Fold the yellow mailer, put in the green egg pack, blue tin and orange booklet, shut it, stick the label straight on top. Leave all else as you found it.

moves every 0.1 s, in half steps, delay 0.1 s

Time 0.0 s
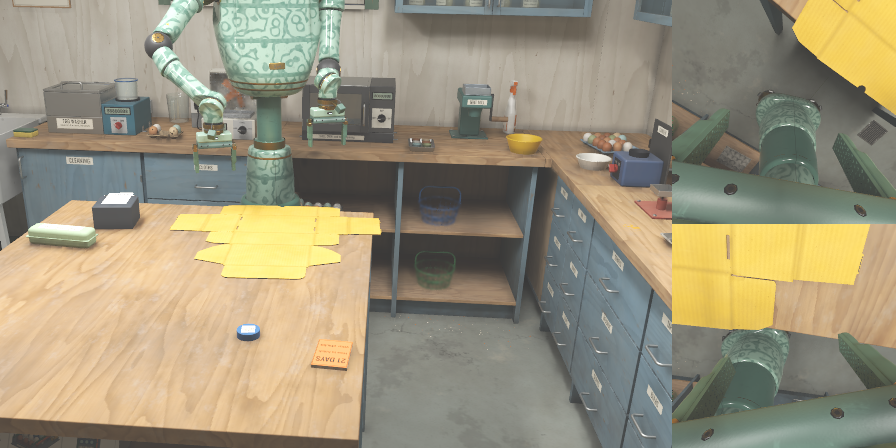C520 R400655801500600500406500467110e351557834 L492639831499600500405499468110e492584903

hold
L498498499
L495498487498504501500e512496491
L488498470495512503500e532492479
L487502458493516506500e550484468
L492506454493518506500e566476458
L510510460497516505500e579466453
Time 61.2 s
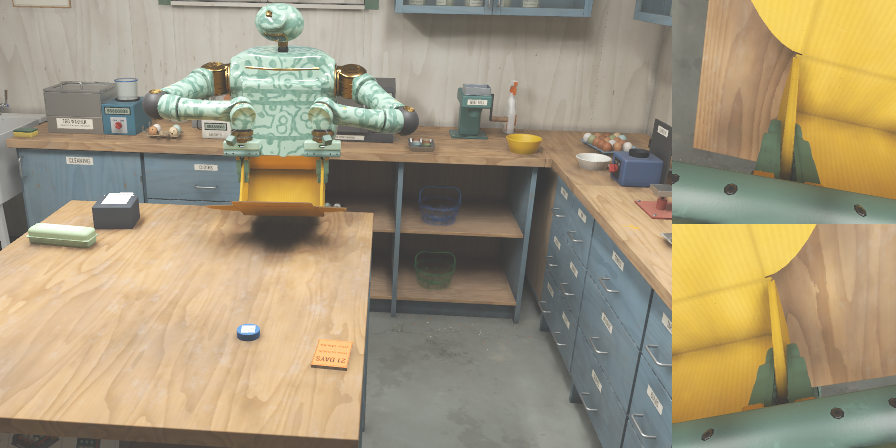C520 R428653766501600492400501503008e357598791 L490653765501599490400501504008e555609798

hold
R489502499493500504500 L505500497491500498500
R489500499485500504500 L501500498485500498500
R488500501478500504500 L500500500477498498500
R488502501472500505500 L500502500471498499500
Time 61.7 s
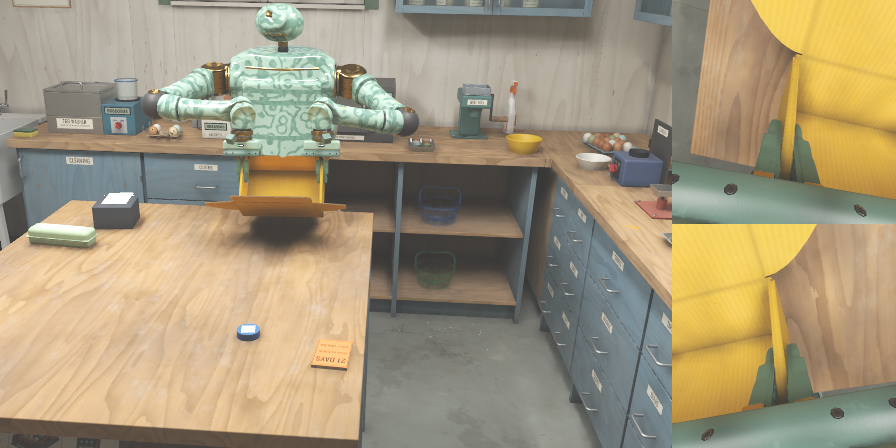C520 R427653766500599484400501503008e356598791 L489652764501598482400501505008e556609798

R488504501469502506500 L500504500469500500500
R488504501469502506500 L499504498467500500500
R485508500469500506500 L498508499467498500500
R485512500468500504500 L498510499467498498500
R485514500468502504500 L499512496467498498500
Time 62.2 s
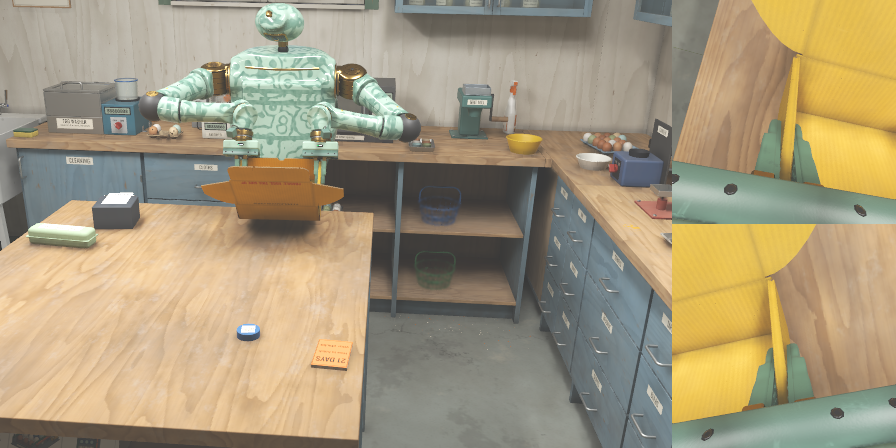C520 R425654766498590457400500503008e354599793 L487654765499589455400501504008e558615802

R487514499469502506500 L499514496467498500500
R487516499470502506500 L501516496469498500500
R487520499470502506500 L499520496467498500500
R485524498468502504500 L498522494467498500500
R487526497468502504500 L498524494467496500500
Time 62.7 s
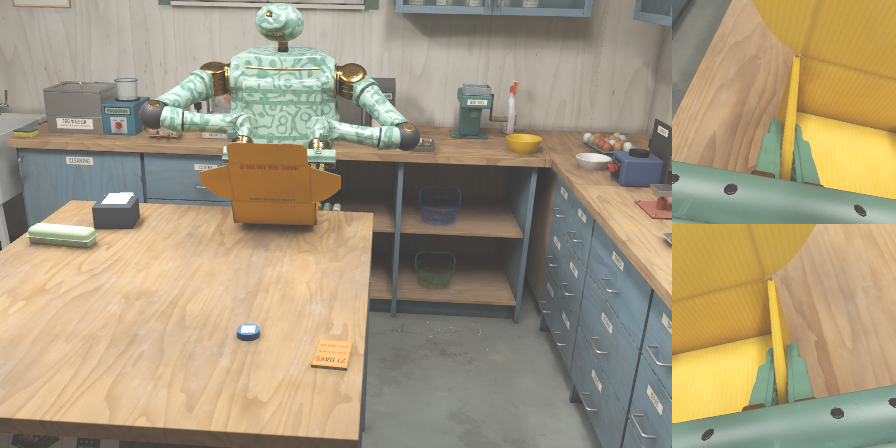C520 R423657765497576435400499504008e353607795 L485658764497575434400500505008e558624808

R486530495469502506500 L500528492467496500500
R486532493469502506500 L499530490467496500500
R486536493468502504500 L499534490467496500500
R486536493470502504500e506550523 L499536490467496500500
R488534495474502505500e503552528 L499532490471498501500
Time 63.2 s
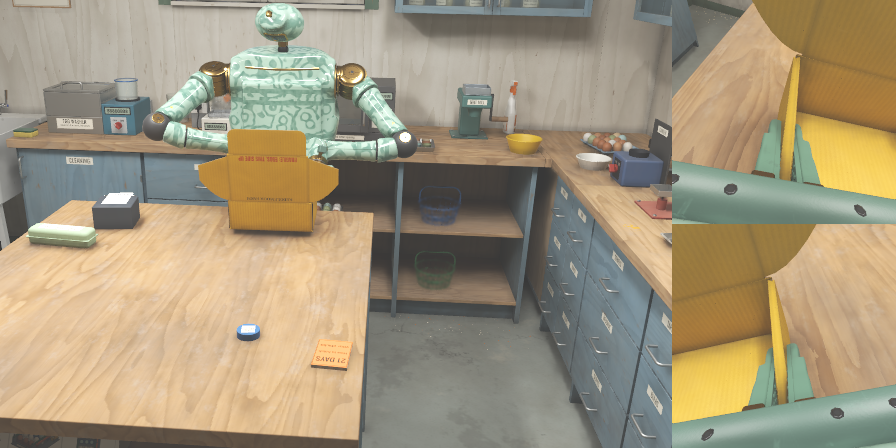C520 R421665763496554416400499504008e354617799 L483666762496552415400500505008e557631813

R489528497480502503500e501544527 L500524492479498499500
R492518500488502503500e499526519 L503514495487496499500
hold
hold
hold
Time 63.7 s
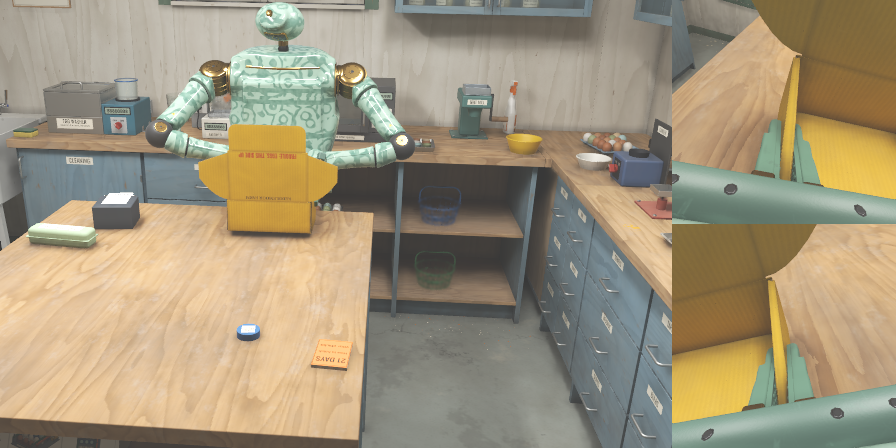C520 R420668763496540409400499504008e354625803 L482670761495539408400500505008e555634814

R492514500504502501500 L505508497506496498500
R494514502513504501509 L505506497515498496509
R493520506521504501500 L506512498526498495500
R494524508527502501500 L506516500530496496500
R495524503535502499500e495474487 L508516498534496495500e498486484
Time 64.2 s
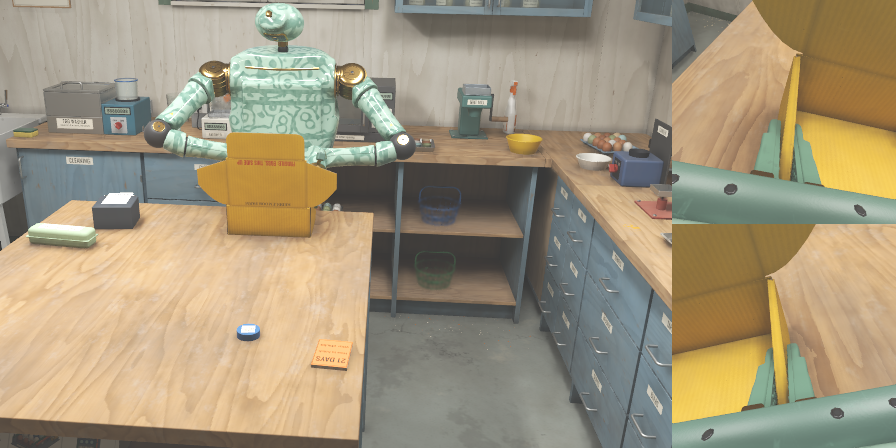C520 R420670762495550414400499505009e353624803 L482671760495551414400500506009e556633813

R494522502541502500500e494466483 L507518496540496494500e496482478
R495518497541502500500e494466485 L507518494540496496500e494480479
R495516497541500500500 L506516492540496496500
R495516495539500500500 L506514492540498494500
R495516495539500500500 L508514492542498493500
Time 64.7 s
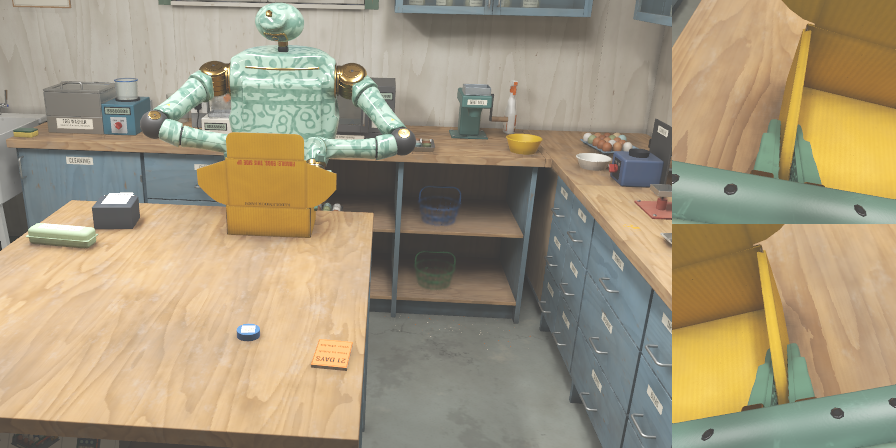C520 R420673762496576435400499505009e352616800 L482674760496576435400500506009e555628809

R495518495541500500500 L508518490542496495500
R494520493541500500500 L507520488540496496500
R494524493539500500500 L508522490540498494500
R496524493539500500500 L508522490540498494500
R494526493539500500500 L507524488540496494500
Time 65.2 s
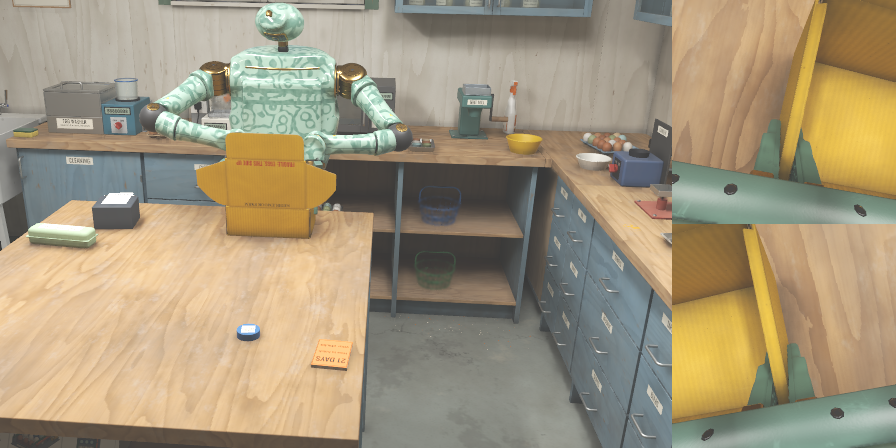C520 R420676761497592462400499505009e352610797 L482677759498593462400500506009e552623802

R496526493539498500500 L508526490540498494500
R496526493535498499500 L506526490535498493500
R494526493531500500500 L506524492531498494500
R495522495523500500500 L507520494522498496500
R495518497513498501500 L507516494514498496500
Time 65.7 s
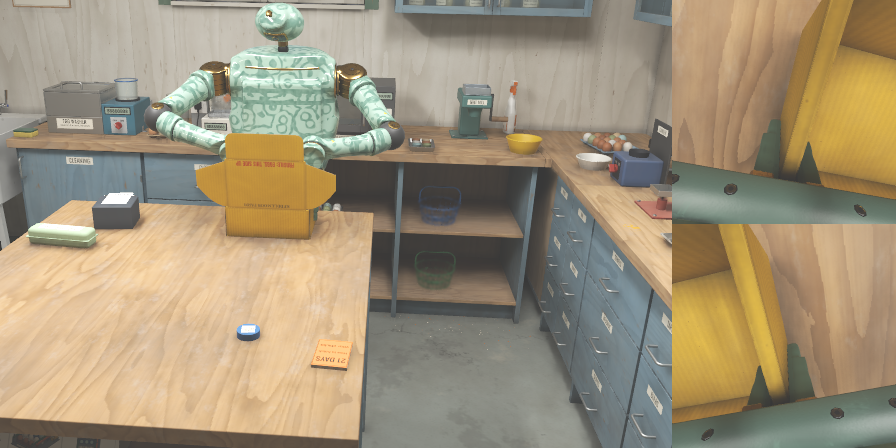C520 R420680759499600496400499505009e357609794 L482681757499600496400500506009e544621797

R496514499507498502500 L505512497507498496500
hold
L505508497
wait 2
R496518499501502502500 L505516497499502498500
R494528500 L505526497
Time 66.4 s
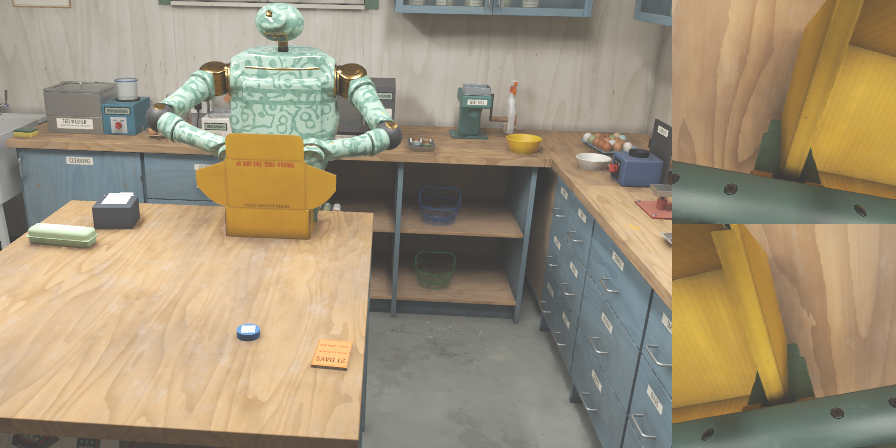C520 R420681759499600500400499504009e358609793 L482682757500600500400500506009e542621796

R494532500 L506532498501502496500
R494532500 L506532498
R494534500501500502500 L506532498
R494538500 L506534498
hold
